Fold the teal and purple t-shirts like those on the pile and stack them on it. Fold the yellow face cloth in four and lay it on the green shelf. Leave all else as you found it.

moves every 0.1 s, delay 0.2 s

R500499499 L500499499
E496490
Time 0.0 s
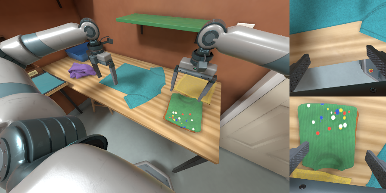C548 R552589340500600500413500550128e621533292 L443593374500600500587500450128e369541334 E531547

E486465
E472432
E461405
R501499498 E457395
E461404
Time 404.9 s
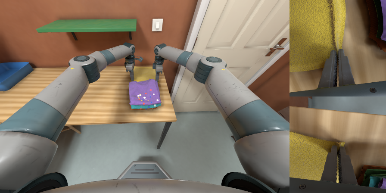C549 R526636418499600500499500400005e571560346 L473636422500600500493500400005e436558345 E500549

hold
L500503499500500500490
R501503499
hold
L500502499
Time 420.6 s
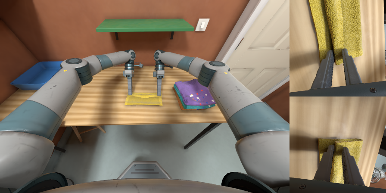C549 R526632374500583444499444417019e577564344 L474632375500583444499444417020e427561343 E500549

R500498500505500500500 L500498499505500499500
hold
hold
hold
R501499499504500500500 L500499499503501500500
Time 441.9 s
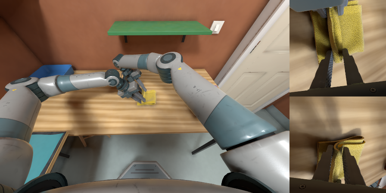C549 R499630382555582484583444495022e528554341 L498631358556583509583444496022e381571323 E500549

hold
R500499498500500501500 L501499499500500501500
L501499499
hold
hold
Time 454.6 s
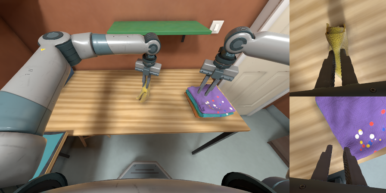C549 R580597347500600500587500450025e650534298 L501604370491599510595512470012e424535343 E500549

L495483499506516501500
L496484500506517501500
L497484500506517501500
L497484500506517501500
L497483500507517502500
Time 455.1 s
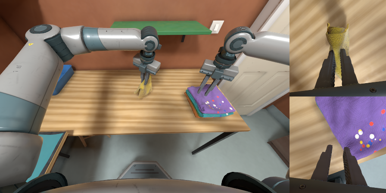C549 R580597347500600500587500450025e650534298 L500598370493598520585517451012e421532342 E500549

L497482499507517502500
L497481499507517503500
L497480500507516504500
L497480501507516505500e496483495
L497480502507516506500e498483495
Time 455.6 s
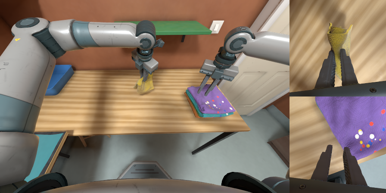C549 R580597347500600500587500450025e650534298 L499591370497595532569525433012e417527340 E500549

L497479502507515506500
L497480502507515506500
L497479502508515506500
L498479502508515506500
L498479502508514506500
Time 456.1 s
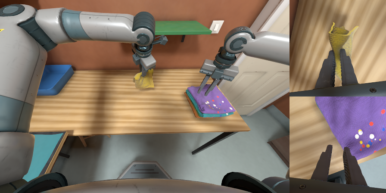C549 R580597347500600500587500450025e650534298 L498582371497591542550538422011e415520338 E500549

L499479503507514506500
L499480504507513506500
L499479504507512506500
L498480504508511507500
L498480504508510507500
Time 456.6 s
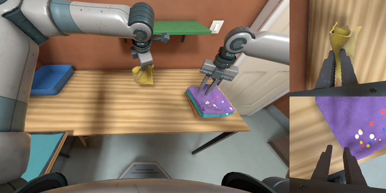C549 R580597347500600500587500450025e650534298 L498573373499585553527551418011e413514335 E500549

L499480504508509508500
L499480505508508507500
L499481505508508507500
L499482505508507506500
L499484504507507505500
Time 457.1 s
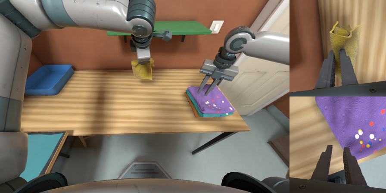C549 R580597347500600500587500450025e650534298 L498565376498579561511561422011e414509333 E500549

L499489502
L499493501502502502500
hold
hold
hold
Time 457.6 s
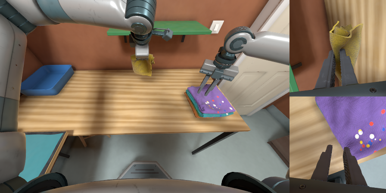C549 R580597347500600500587500450025e650534298 L498560377498575567502567425011e414506332 E500549

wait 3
R499496499e499494501 L498497499e500496500
R499491499e499489501 L498492499e500491500
R499484499e499483501 L499484499e500485500
R499478498e499479502 L499478498e500481500
R499472499e499476502 L499472499e500476500
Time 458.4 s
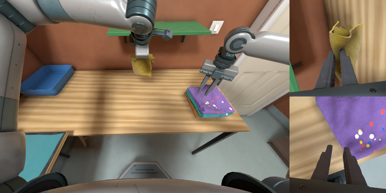C549 R580597347500600500587500450025e650533298 L497560377498575567502567425011e414505331 E500549

R499467499e498472502 L499467499e500473499
R499470499e499474502 L499470499e500475500
R499472499e499475502 L499472498e500475500
R499474499e499476502 L499474498e500476501
R500473499e499475502 L499473499e500475501
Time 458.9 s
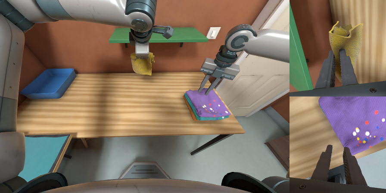C549 R580595347500600500587500450025e650532298 L498558377498575566503566425011e414504331 E500549

R499472499e499474502 L499472499e500475501
R499472499e499473502 L499472499e500475501
R499472499e499473502 L499472499e500475501
R499472499e499473502 L499472499e500475501
R499473499e499474502 L499473499e500475501
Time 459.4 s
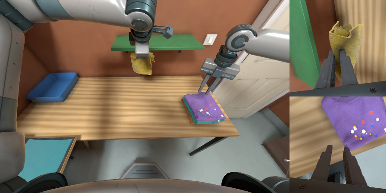C549 R580595347500600500587500450025e650533298 L498558377498575566502566425011e414504331 E500549

R499473498e499474502 L499473498e500475501
R499473498e499474502 L498473498e500475500
R499474499e499475502 L498474498e500476500
R499475499e499477502 L498475499e500477501
R499474499e499476502 L499474499e500476501
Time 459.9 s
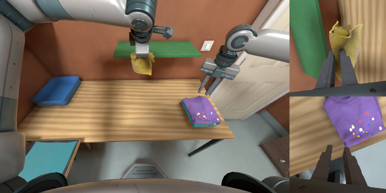C549 R580595347500600500587500450025e650532298 L498559377498575566502566425011e414504331 E500549

R499473499e499475502 L499473499e500476501
R499475499e499475502 L499475499e500477501
R499479498e499477502 L499479499e500479502
R499486498e499483503 L499486499e500485502
hold
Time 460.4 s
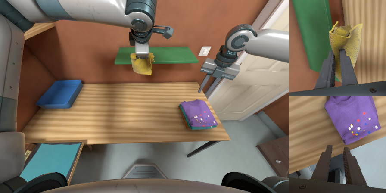C549 R580596347500600500587500450025e650533297 L497559377498575566502566425011e414504331 E500549

R499497499
L499498499
hold
hold
hold
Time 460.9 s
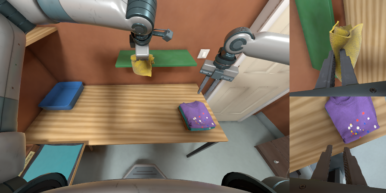C549 R580597347500600500587500450025e650533297 L498560377498575566502566425011e414505331 E500549

hold
L499494505502501500500
L499490512504501500500
L499486518505501500500
L500486521505502501500
L500485523505502501500
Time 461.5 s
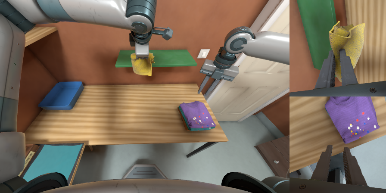C549 R580597347500600500587500450025e650533297 L498559379498574568502568426011e414505331 E500549

L500486524506502500500
L500487526506501500500
L500490528507501500500
L500492529506501500500
L500494531506501500500
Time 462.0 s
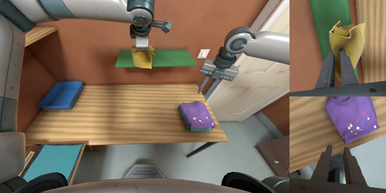C549 R580597347500600500587500450025e650533297 L498553390499569572500572431011e414505331 E500549

L500494532506501500500e505506504
L500495533506501500500e506505504
L501494535506501500500
L501495536506501500500
L500496536506501500500
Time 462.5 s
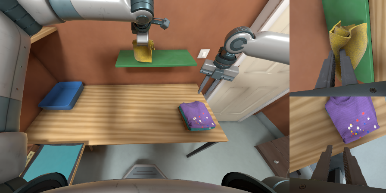C549 R580597347500600500587500450025e650533297 L498551404500564577500577436011e415507332 E500549

L500497537506501500500
L500498537506501499500
L500498537
L501499538504501500500
L501499539504501500500e517510507
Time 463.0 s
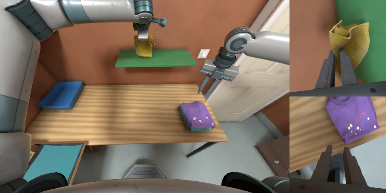C549 R580597347500600500587500450025e650533297 L499550421501558581499581442011e419511335 E500549

L501500538
L500500537504500500500
L500501536
L500502534503500500500
L499504531503501500500
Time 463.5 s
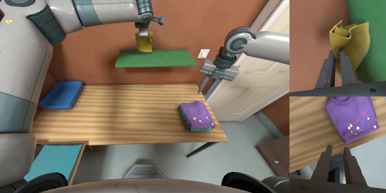C549 R580597347500600500587500450025e650533297 L500551438501555583498583445011e425516338 E500549

L499508528
L498514524
L499520516502500499500
L499521501
L499518487e492507501
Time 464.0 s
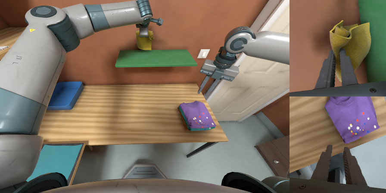C549 R580597346500600500587500450025e650533297 L500555453502554584498584447011e433523341 E500549

L498515476
L498513472
L498513473499500500500
L498513477
L498513479
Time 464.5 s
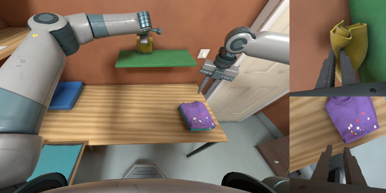C549 R580597346500600500587500450025e650533297 L500563448502552585499585448011e428525341 E500549

L498512481499500500500
L498507487
hold
hold
hold
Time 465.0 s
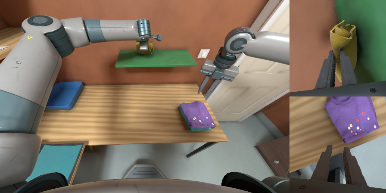C549 R580597346500600500587500450025e650533297 L500569439502554584499584446011e424526341 E500549

hold
hold
L499502494
L498505490
L498509485
L498511484501499500500
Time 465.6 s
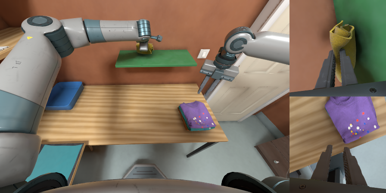C549 R580597346500600500587500450025e650533297 L500569438502554584499584446011e423526341 E500549

L498514482e497503500
L499514481e497503500
L498515480500500501500e496504500
L499514480499500501500e497507501
L499515481499500500500
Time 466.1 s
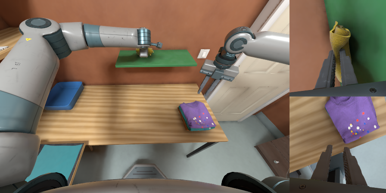C549 R580597346500600500587500450025e650533297 L500575431502554584499584446011e421528340 E500549

L498514483498500500500
L498514485
L498511487498500500500
L498507491
L498503495
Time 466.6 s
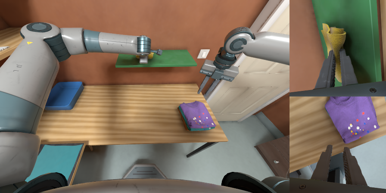C549 R580597347500600500587500450025e650533297 L499582424501556583499583444011e419530341 E500549

hold
hold
hold
L499498499499500500519
hold
L499498499499500500500
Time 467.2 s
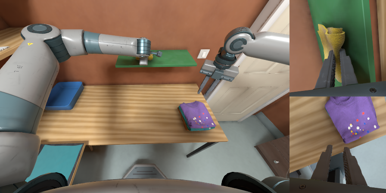C549 R580597347500600500587500450025e650533297 L499584423501557582499582443011e418531341 E500549

L499498498499500499500
hold
hold
hold
L498498494498500501500
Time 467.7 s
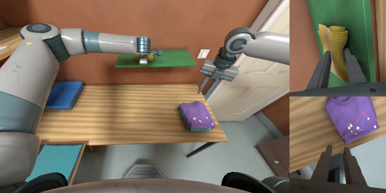C549 R580597347500600500587500450025e650533297 L499583423502559581499581441030e418531341 E500549

L498497488496500501500
L499494483494500501500
L499493481493500500503
L498490481493500500500
L498488480493500500500
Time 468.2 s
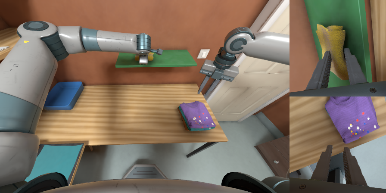C549 R580597346500600500587500450025e650533297 L499582419501563578499578437030e418529340 E500549

L498486480493500500500
L498485480493500500500e499485496
L498484480494500500500
L498484479496500500504
L498484479496500500500
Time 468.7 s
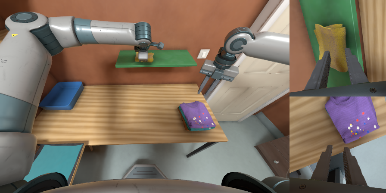C549 R580597347500600500587500450025e650533297 L499577411501570571499571430033e417524339 E500549

L498484480
L498484481497500500500
L498484481497500500500
L498485483497500500500
L499486484497500501503
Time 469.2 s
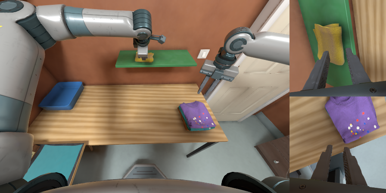C549 R580597347500600500587500450025e650533297 L499571403501574567499567426037e415518337 E500549

L499487485
L499489487498500500500
L499493491
hold
hold
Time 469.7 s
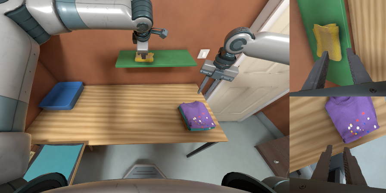C549 R580597347500600500587500450025e650533297 L499565397501576565498565424040e415514335 E500549

hold
R499498498500500499508 L494499488497499500507
R499498498500500499519 L489498478494497499516e493495496
R499497497 L484498468492496498500e488494494
R499496497500500500512 L481498464490495497510e485495493
R500496496 L478499462489495497500e482497493
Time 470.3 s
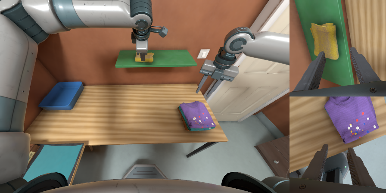C549 R580597346500600500587500450044e650533297 L498565393501579562499562421056e414513334 E500549

R500496497500500500510 L476500462488495497508
R500496497 L473500463488494498500
R500496496501500500508 L471501463488493498506
R500496495 L469504464489492498500
R500495495500500500507 L467507465489492497506
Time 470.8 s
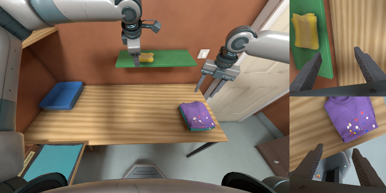C549 R581596346500600500587500450066e650533297 L489565378500587549508549413074e405510331 E500549

R500495495 L465511466489492497500
R499495495500500500508 L463514468489492497505
R499495495 L463516471490492498500e468510486
R500495495500500500506 L464518473490492498505
R500495495 L465519476491493498500
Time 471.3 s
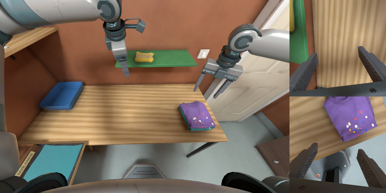C549 R581595344500600500587500450089e651532296 L475568363499594534521534408091e392513326 E500549

R500495495500500500505 L466519479491493498504
R500495495 L468518482492494498500
R500496496 L471516485493495499500
R500497497 L481511490495497499500
R499498498 L490505495
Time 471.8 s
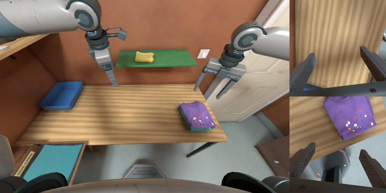C549 R582593343500600500587500450100e652532294 L460576353500598521532520407100e378519319 E500549

hold
hold
hold
hold
hold
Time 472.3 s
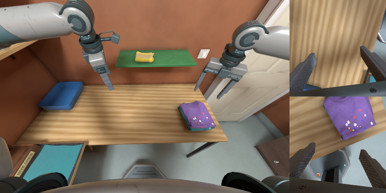C549 R582592342500600500587500450100e652532294 L455579351500599517534516407100e374522316 E500549

hold
hold
hold
hold
hold
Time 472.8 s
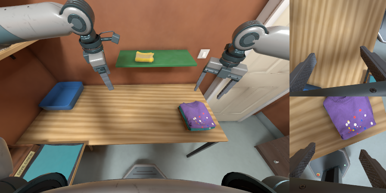C549 R582592342500600500587500450100e652532294 L455579351500599517534516407100e374522316 E500549

hold
hold
hold
hold
hold
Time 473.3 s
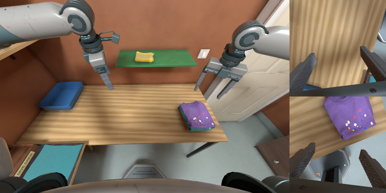C549 R582592342500600500587500450100e652532294 L455579351500599517534516407100e374522316 E500549

done
